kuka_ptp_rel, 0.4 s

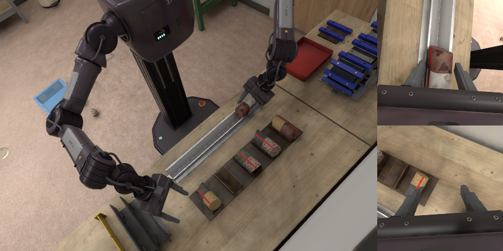R joints 35 62 -19 87 -74 -10 -117, 587 -377 170, 49 30 -82, 52 -86 0, 76. L joints 75 43 -96 95 -63 18 -125, 424 88 50, -25 -47 -85, -96 0 29, 54. Torso joints 718. Base. Camera 861 -377 982, -49 22 -84, 64 75 -18

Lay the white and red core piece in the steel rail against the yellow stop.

R: PTP_REL {A1 0.09, A2 -0.07, A3 -0.07, A4 -0.13, A5 -0.02, A6 -0.02, A7 -0.07}
L: PTP_REL {A1 0.07, A2 -0.32, A3 0.00, A4 -0.36, A5 -0.21, A6 0.25, A7 0.09}
L: GRIP(34.0)
